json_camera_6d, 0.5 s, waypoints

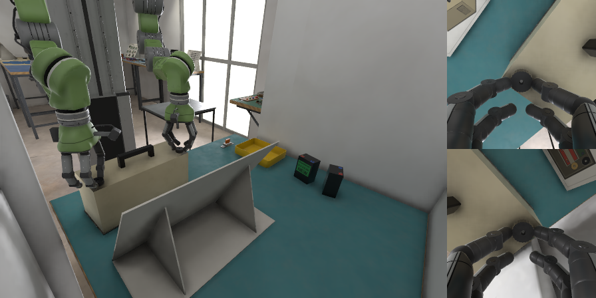R -338 74 537, -7 89 44, 15 45 -88, 25, tips 18 -18 147, 18 22 147, -18 18 147, -18 -18 147. L -149 -14 743, -7 89 45, -100 -9 2, 23, tips 18 19 146, 18 -20 146, -18 -14 144, -18 14 144. Base. Camera 494, 7 -89 -45
{"right": {"position": [-0.338, 0.074, 0.537], "rotation": [0.987, -0.004, 0.162, 0.147, 0.449, -0.882], "gripper": 0.025, "thumb": [0.018, -0.018, 0.147], "index": [0.018, 0.022, 0.147], "middle": [-0.018, 0.018, 0.147], "ring": [-0.018, -0.018, 0.147]}, "left": {"position": [-0.149, -0.014, 0.743], "rotation": [-0.061, 0.444, -0.894, -0.996, -0.088, 0.025], "gripper": 0.023, "thumb": [0.018, 0.019, 0.146], "index": [0.018, -0.020, 0.146], "middle": [-0.018, -0.014, 0.144], "ring": [-0.018, 0.014, 0.144]}, "base": [0.000, 0.000, 0.000]}

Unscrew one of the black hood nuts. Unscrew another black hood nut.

{"right": {"position": [-0.338, 0.074, 0.537], "rotation": [0.986, -0.003, 0.164, 0.148, 0.450, -0.881], "gripper": 0.006, "thumb": [0.019, -0.003, 0.140], "index": [0.018, -0.001, 0.139], "middle": [-0.018, -0.001, 0.139], "ring": [-0.018, 0.000, 0.139]}, "left": {"position": [-0.149, -0.014, 0.743], "rotation": [-0.060, 0.443, -0.894, -0.996, -0.088, 0.024], "gripper": 0.005, "thumb": [0.018, -0.018, 0.124], "index": [0.018, 0.030, 0.112], "middle": [-0.018, 0.027, 0.117], "ring": [-0.018, -0.027, 0.117]}, "base": [0.000, 0.000, 0.000]}
